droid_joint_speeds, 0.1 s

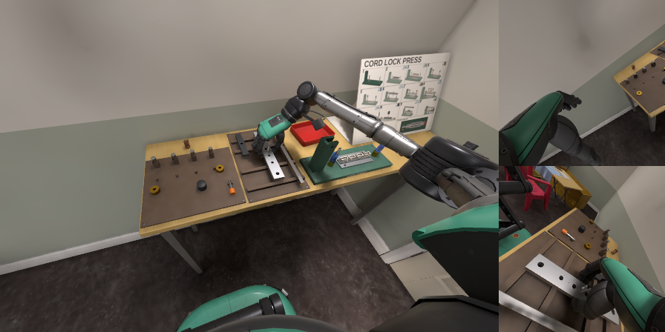R joints 62 51 -56 77 103 -76 -73, 534 -240 32, 0 1 -100, 3 100 1, 30, tips 15 24 124, 23 69 126, 6 69 125, -9 41 63, -21 39 56. L joints 94 101 -41 129 101 -91 32, 352 349 370, 0 0 -100, -100 0 0, 96, tips 15 12 123, 21 -106 124, 4 -106 125, -13 -107 122, -28 -104 102. Torso joints 221. Base. Head -18 42. Camera 144 -26 480, 60 -23 -77, -31 -95 5

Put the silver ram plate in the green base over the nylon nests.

[0.16, 0.26, 0.09, 0.27, 0.13, -0.16, 0.24, 0.84, 0.000, 0.000, 0.000, 0.000, 0.000, 0.000, 0.000, 0.000, 0.000, -0.009, -0.001, -0.016, -0.005, 0.003, -0.016, 0.00, -0.01, 0.01, 0.00, -0.01, -0.01, 0.01, 0.00, 0.000, 0.000, 0.000, 0.000, 0.000, 0.000, 0.000, 0.000, 0.000, 0.000, 0.000, 0.000, 0.000, 0.000, 0.000, 0.000, 0.000, 0.000, 0.00, 0.00, 0.00]
